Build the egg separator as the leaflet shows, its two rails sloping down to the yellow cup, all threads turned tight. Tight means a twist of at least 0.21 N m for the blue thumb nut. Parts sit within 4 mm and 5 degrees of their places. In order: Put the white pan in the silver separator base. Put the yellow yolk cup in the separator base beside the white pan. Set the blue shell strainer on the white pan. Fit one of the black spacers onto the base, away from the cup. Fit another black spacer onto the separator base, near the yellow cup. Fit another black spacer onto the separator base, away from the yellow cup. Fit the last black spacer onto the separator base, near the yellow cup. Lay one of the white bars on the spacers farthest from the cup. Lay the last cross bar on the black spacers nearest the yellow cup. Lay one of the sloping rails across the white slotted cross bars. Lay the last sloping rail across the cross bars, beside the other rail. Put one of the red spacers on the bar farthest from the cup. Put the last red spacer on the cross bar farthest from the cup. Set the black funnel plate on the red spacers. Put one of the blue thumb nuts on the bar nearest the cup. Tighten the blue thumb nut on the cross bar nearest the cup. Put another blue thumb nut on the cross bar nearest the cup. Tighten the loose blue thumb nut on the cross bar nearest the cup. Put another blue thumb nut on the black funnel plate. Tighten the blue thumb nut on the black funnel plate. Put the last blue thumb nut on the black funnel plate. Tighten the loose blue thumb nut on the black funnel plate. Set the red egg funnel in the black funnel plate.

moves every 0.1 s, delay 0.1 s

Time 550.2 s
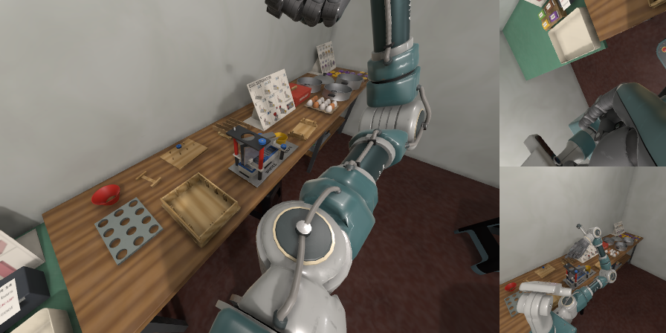C545 R508492302466486407452588505025t515519624i516574625m506543574r490541566l478539559e572548327 E435545

R528492480505488516500
R529493480505488516500
R530495481505488515500
R530495480506488515500
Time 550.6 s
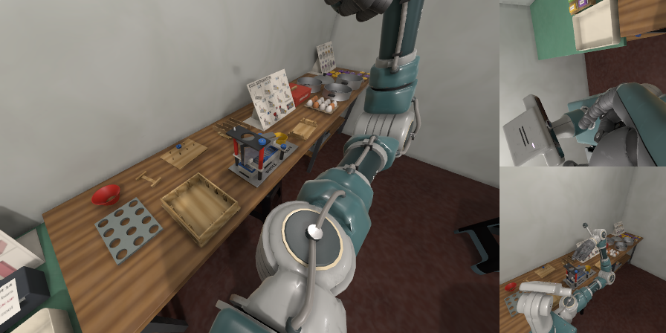C545 R520489294485487402434575500025t515519624i516574625m506543574r490541566l478539559e571553329 E435545

R531495480506488516500
R531495480505488516500
R530498482505488515500e499507501
R529500483506487515500
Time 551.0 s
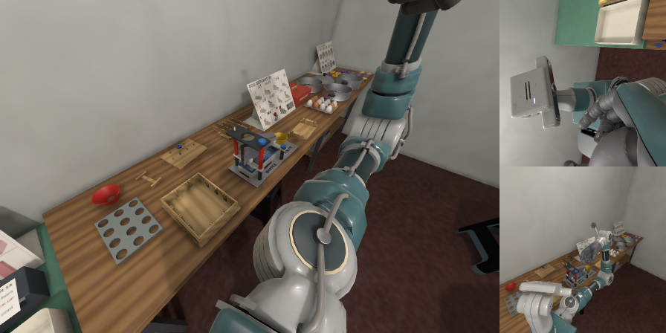C545 R534488286503493400419559493025t515519624i516574625m506543574r490541566l478539559e569557330 E435545

R528504485506487515500
R528507488506487515500
R526512490507487514500
R526516492507487514500
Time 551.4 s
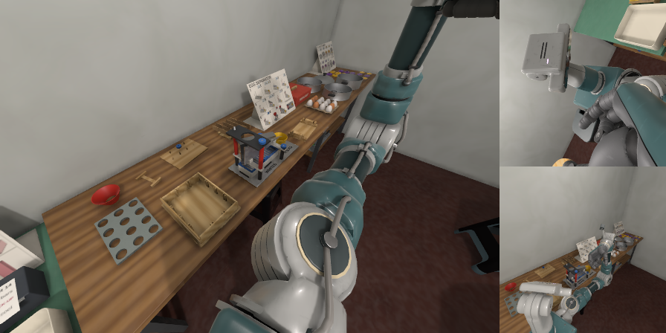C545 R547490281521504402411542483025t515519624i516574625m506543574r490541566l478539559e568559332 E435545

R524520494507487514500
R524522496508487514500
R524524496508486513500
R523525497508486513500
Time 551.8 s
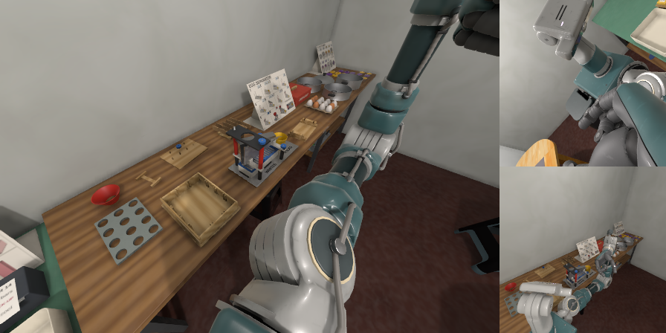C545 R558499279536520409409527469025t515519624i516574625m506543574r490541566l478539559e568565331 E435545

R523526497508487513500
R524525497508487513500e496515500
R524525496508486513500e491515504
R524525497509486513500e487512508
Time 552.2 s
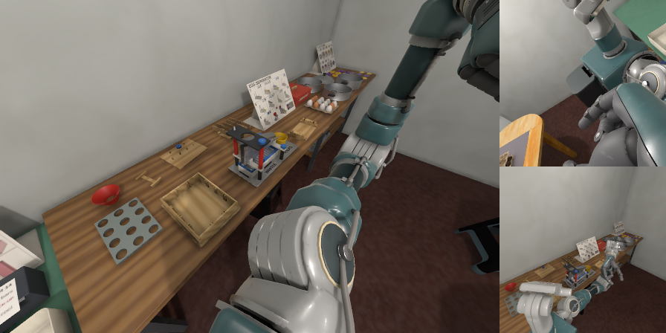C545 R569510279547536420412514454025t515519624i516574625m506543574r490541566l478539559e568571330 E435545

R523526497509486513500e486510509
R524525497508487514500
R524525496508487514500
R525525496508487513500
